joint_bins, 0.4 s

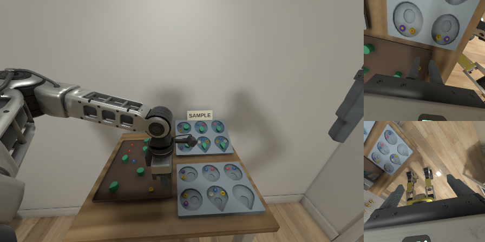R joints 140 37 -102 102 -47 101 -115, 344 -138 334, 0 0 -100, 0 -100 0, 110. L joints 111 57 -117 126 94 -76 6, 350 212 63, 1 0 -100, -87 -49 0, 23. Torso joints 331. Base. Camera 121 40 430, 78 39 -49, 44 -90 0

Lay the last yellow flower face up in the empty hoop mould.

128 128 128 128 128 128 128 255 125 158 120 136 113 126 110 53 128 128 128 128
